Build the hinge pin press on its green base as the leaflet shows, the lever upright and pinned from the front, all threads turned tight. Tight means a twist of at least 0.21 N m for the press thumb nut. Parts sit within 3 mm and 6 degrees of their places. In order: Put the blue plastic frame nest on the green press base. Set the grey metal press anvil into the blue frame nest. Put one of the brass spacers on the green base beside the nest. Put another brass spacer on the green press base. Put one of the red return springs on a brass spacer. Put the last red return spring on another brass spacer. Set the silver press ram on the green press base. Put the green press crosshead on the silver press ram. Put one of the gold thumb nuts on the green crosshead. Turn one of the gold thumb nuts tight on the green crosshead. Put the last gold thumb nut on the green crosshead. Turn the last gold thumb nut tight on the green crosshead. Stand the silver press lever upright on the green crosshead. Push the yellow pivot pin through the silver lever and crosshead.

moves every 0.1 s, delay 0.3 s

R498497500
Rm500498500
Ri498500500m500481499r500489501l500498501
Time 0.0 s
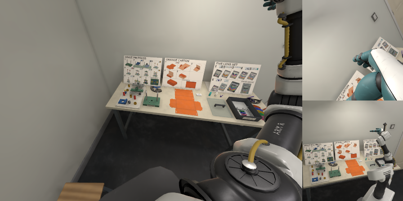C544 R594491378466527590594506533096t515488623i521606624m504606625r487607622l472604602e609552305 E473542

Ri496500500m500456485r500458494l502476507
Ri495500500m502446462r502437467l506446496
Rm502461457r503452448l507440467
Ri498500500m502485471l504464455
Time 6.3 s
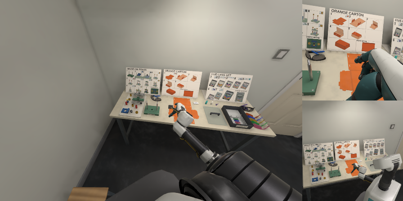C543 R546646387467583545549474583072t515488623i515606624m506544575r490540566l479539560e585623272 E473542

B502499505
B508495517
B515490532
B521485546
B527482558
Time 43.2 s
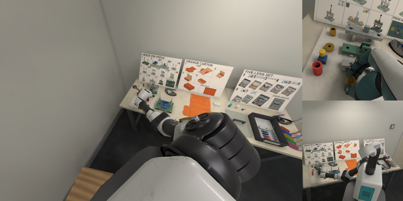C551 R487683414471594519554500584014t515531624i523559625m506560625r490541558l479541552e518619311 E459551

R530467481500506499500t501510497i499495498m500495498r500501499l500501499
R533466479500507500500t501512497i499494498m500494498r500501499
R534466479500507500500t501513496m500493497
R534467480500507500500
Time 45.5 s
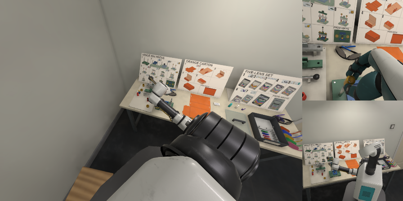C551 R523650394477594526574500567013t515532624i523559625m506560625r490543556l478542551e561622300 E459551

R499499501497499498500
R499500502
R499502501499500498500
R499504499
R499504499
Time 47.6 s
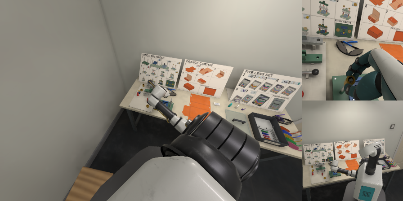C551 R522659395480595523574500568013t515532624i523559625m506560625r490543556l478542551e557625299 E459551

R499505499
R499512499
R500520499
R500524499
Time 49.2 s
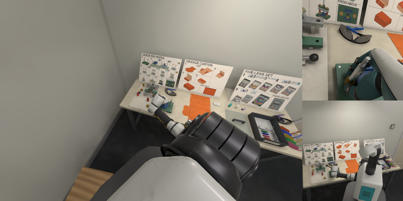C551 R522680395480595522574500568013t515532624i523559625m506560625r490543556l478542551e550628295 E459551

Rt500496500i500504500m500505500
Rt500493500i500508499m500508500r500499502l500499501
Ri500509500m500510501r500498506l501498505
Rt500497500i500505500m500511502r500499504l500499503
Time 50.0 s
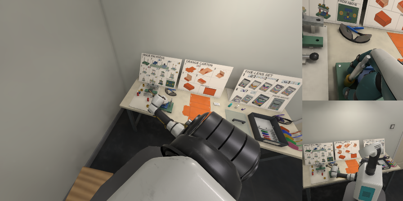C551 R522680395480595522574500568028t515524624i524569625m506564624r490541560l478540555e550628295 E459551

R504465497500495500500m500500501
R502455497500491500500t501504500i500499500m499497500l501500501
R499449499500487501500t501500500i500500501m499494499
R491452502500483501500t500499500i500501500
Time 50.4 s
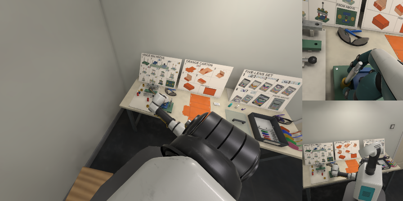C551 R524674393479595522573500569034t515524624i524569625m507577626r490540565l478540559e553627294 E459551

R481461507500481501500
R469473513500482501500t500498500i500501500
R459484518500482501500i500501500
R453494520500482501500i500501500m500501500
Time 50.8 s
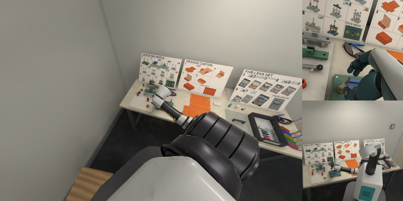C551 R521655394475595517557501582031t515524624i524570625m506571625r490540566l479539559e566621299 E459551

R451501520501483501500
R453509519501483501500t500499500i500501500
R458517518501483501500
R466521514501486501500
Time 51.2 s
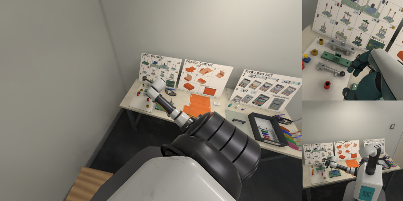C551 R504650401470595510534501594033t515523624i524571625m506571625r490540566l479539559e556621305 E459551

R475521510501489501500
R485517505501492500500
R492511502501495500500
R496505500
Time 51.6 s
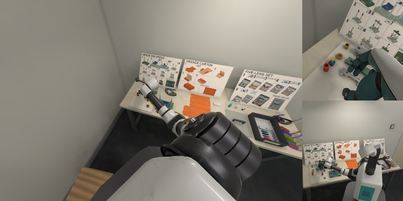C551 R488658408467594503512501599034t515522624i524572625m506571625r490540566l479539559e539622309 E459551

hold
hold
hold
hold
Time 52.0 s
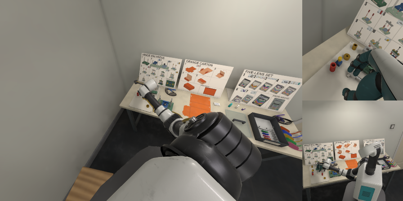C551 R485662409467594501505500600034t515522624i524572625m506571625r490540566l479539559e535622311 E459551

hold
hold
R501498498
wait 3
B502497500
B507488501
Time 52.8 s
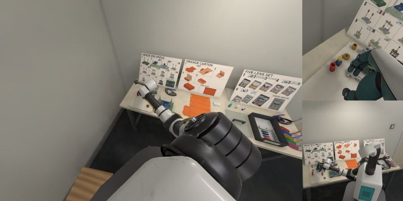C551 R485662409467594502506500600034t515522624i524572625m506571625r490540566l479539559e535622310 E459551

B513476501
R501502504 B519464502
B524455502
B528450502
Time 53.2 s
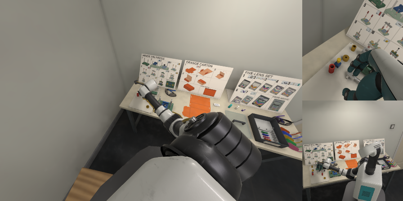C551 R486661410467594502506500600034t515522624i524572625m506571625r490540566l479539559e535622312 E459551

B529448503
B527451503
B523457502
B518467501
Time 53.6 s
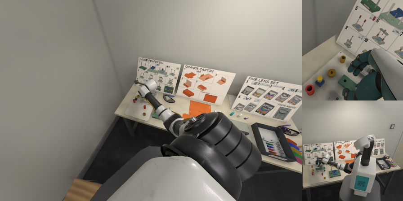C551 R485663409467594502506500600034t515522624i524572625m506571625r490540566l479539559e533622307 E459551

B512478501
B505490501
hold
hold
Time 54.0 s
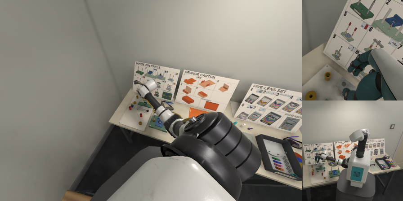C552 R484663407467594501506501600034t515522624i524572625m506571625r490540566l479539559e533622306 E459551

hold
hold
hold
hold
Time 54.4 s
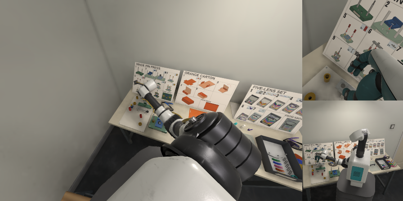C551 R485662409467594502506500600034t515522624i524572625m506571625r490540566l479539559e535622311 E459551

hold
R499497497500500500500
hold
hold
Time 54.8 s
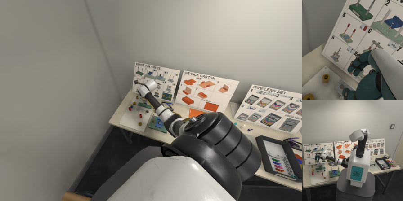C551 R485663409467594501506500600034t515522624i524572625m506571625r490540566l479539559e535622310 E459551

R495504502500497500500
R489511505500494500500
R481519508500489501500
R476524509501486501500
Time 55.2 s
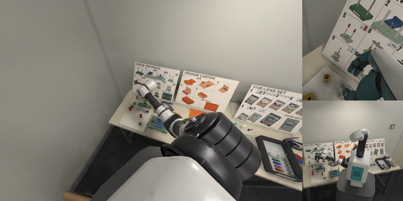C551 R485662409467594501505501600034t515522624i524572625m506571625r490540566l479539559e535622311 E459551

R477522509501487500500
R481517508501490500500
R488511505501493501500
R494505501501496500500
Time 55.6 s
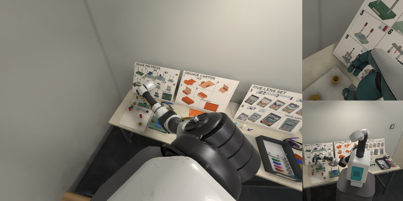C551 R477672412466594496489501599034t515522624i524572625m506571625r490540566l479539559e527619315 E459551

R498501499
hold
R500498499500500500500
hold
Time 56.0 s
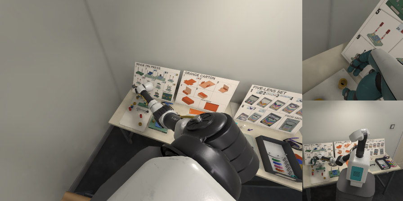C551 R472676414467594493480500598034t515522624i524572625m506571625r490540566l479539559e521614319 E459551

hold
R498504498
R496510498
R494513497
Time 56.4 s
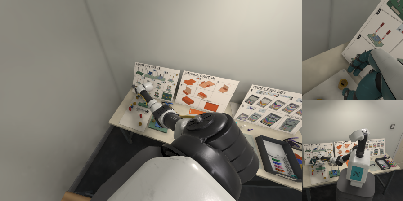C551 R472677414467594493480500598034t515522624i524572625m506571625r490540566l479539559e520614320 E459551

R494512497500501501500
R496510497
R498505498
R499501498
